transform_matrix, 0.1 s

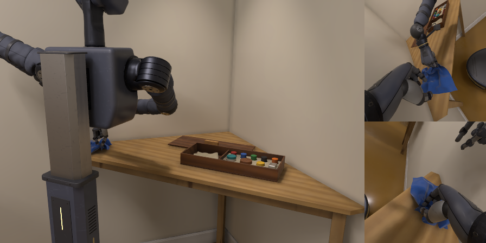R 381 257 45, -1 0 -100, -24 97 0, 0, tips 15 40 122, 16 55 123, 7 45 63, -10 43 56, -22 42 51. L 316 406 202, 0 0 -100, -61 79 1, 17, tips 15 -25 125, 15 -69 125, 6 -43 75, -10 -40 66, -21 -39 60. Base. Camera -895 -743 550, 89 38 -24, 40 -92 1
right matrix: -0.971 -0.239 -0.005 0.381 -0.239 0.971 0.001 0.257 0.005 0.002 -1.000 0.045; gripper: 0.000; thumb: 0.015 0.040 0.122; index: 0.016 0.055 0.123; middle: 0.007 0.045 0.063; ring: -0.010 0.043 0.056; little: -0.022 0.042 0.051
left matrix: -0.789 -0.615 -0.004 0.316 -0.615 0.789 0.004 0.406 0.000 0.006 -1.000 0.202; gripper: 0.017; thumb: 0.015 -0.025 0.125; index: 0.015 -0.069 0.125; middle: 0.006 -0.043 0.075; ring: -0.010 -0.040 0.066; little: -0.021 -0.039 0.060
base: 0.000 0.000 0.000

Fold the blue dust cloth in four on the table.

right matrix: -0.973 -0.230 -0.005 0.383 -0.230 0.973 0.001 0.254 0.005 0.002 -1.000 0.046; thumb: 0.017 0.049 0.119; index: 0.018 0.045 0.119; ring: -0.010 0.043 0.057
left matrix: -0.789 -0.615 -0.004 0.316 -0.615 0.789 0.005 0.406 0.000 0.006 -1.000 0.202; thumb: 0.015 -0.024 0.125; ring: -0.010 -0.040 0.067; little: -0.021 -0.040 0.060
